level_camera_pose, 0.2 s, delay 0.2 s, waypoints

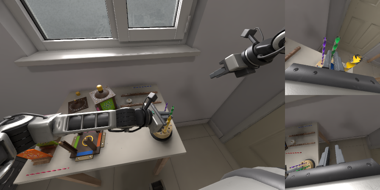R 319 217 361, -13 82 56, 97 0 23, 18. L 118 359 249, 82 45 35, 39 0 -92, 9. Base. Camera 472, 0 68 73, 100 0 0
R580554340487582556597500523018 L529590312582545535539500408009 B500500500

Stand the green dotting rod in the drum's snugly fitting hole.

R580554340487582555597500523018 L529590313582545535539500408015
